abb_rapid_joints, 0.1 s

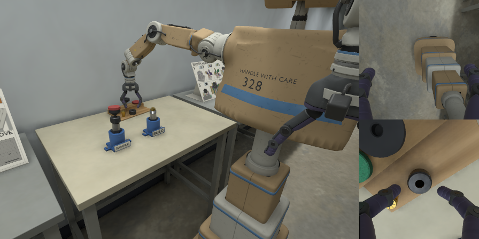R joints -19 103 -57 59 -17 43 -58, 97 -770 59, 0 1 -100, -80 59 0, 53, tips 0 -35 146, 0 35 147. L joints 129 20 -104 100 -84 35 -103, 368 178 309, 0 0 -100, 0 -100 0, 126, tips 0 75 146, 0 -74 147. Torso joints 580. Base. Camera 707 186 506, -66 -61 -43, -69 72 4
T_ROB_R: MoveAbsJ [-18.7,103.4,-57.3,59.3,-17.2,42.5,-57.9], vmax, fine, tool0;
T_ROB_R: g_MoveTo 53.2;
T_ROB_R: Set_thumb [0.0,-35.1,145.8];
T_ROB_R: Set_index [0.0,34.7,146.7];
T_ROB_L: MoveAbsJ [128.8,20.3,-104.2,99.9,-84.1,35.3,-103.1], vmax, fine, tool0;
T_ROB_L: g_MoveTo 126.1;
T_ROB_L: Set_thumb [0.0,74.5,146.0];
T_ROB_L: Set_index [0.0,-74.0,146.6];
Set_torso [579.5];
Set_base [0.0,0.0,0.0];

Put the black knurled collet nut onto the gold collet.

T_ROB_R: MoveAbsJ [-28.2,99.0,-46.3,54.9,-19.7,41.7,-60.4], vmax, fine, tool0;
T_ROB_R: g_MoveTo 53.0;
T_ROB_R: Set_thumb [0.0,-34.5,145.8];
T_ROB_R: Set_index [0.0,34.3,146.7];
